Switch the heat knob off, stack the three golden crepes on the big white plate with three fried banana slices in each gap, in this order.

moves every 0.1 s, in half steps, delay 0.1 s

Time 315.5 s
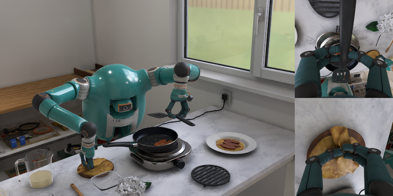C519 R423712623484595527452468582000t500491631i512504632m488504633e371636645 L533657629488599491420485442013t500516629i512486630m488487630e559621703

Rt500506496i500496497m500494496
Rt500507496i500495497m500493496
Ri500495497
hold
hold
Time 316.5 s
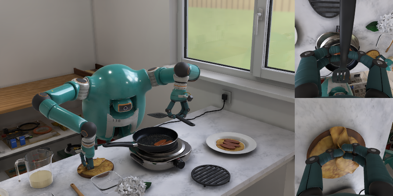C519 R423712623484595527452468582000t500491630i512503631m488503632e371636645 L533657629488599491420485442013t500516629i512486630m488487630e559621703

hold
hold
hold
hold
hold
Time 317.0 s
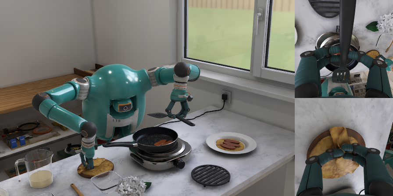C519 R423712623484595527452468582000t500491630i512503631m488503632e371636645 L533657629488599491420485442013t500516629i512486630m488487630e559621703

hold
hold
hold
hold
hold
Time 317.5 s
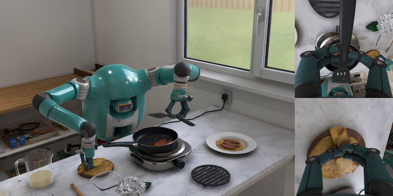C519 R423712623484595527452468582000t500491630i512503631m488503632e371636645 L533657629488599491420485442013t500516629i512486630m488487630e559621703

hold
hold
hold
hold
hold
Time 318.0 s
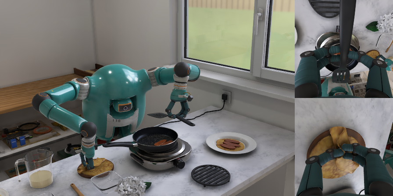C519 R423712623484595527452468582000t500491630i512503631m488503632e371636645 L533657629488599491420485442013t500516629i512486630m488487630e559621703

hold
hold
hold
hold
hold
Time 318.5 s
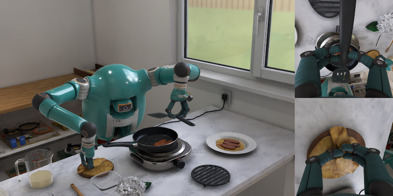C519 R423712623484595527452468582000t500491630i512503631m488503632e371636645 L533657629488599491420485442013t500516629i512486630m488487630e559621703

hold
hold
R499500503503500501500i500496497m500495496
R497498505503500503500t500501498i500501499m500500498
R496498506501500502500t500496499i500508499m500508499
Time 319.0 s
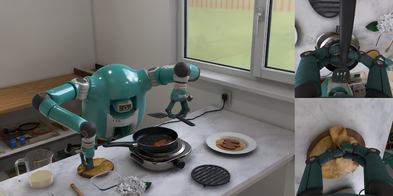C519 R423712623484594528452467582000t500491630i512503631m488503631e372636644 L533657629488599491420485442013t500516629i512486630m488487630e559621703

R496498506495500497500t500493500i500511500m500511499
R497500505489500493500t500493500i500510500m500511500
R501504502484500490500t500496500i500505500m500506500
R502506499482500489500t500499500i500502500
R501504497484500490500
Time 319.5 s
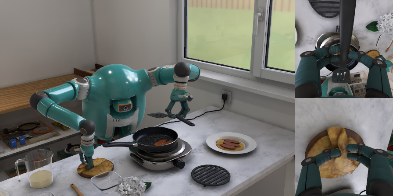C519 R423712624487597522451475584013t500484629i512514630m488515630e368635646 L533657629488599491420485442013t500516629i512486630m488487630e559621703

R499502498492500494500
hold
hold
hold
hold
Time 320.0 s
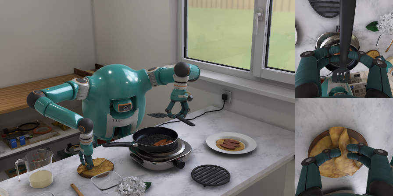C519 R423713623492599514450483585013t500484629i512514630m488515630e364634648 L533657629488599491420485442013t500516629i512486630m488487630e559621703

hold
hold
hold
hold
hold
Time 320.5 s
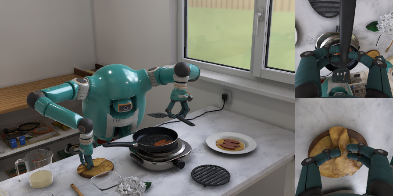C519 R423713623491599515450483585013t500484629i512514630m488515630e364634648 L533657629488599491420485442013t500516629i512486630m488487630e559621703

hold
hold
hold
hold
hold
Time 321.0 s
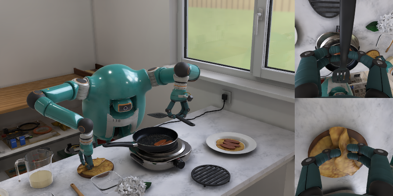C519 R423713623491599515450483585013t500484629i512514630m488515630e364634648 L533657629488599491420485442013t500516629i512486630m488487630e559621703

hold
hold
hold
hold
hold
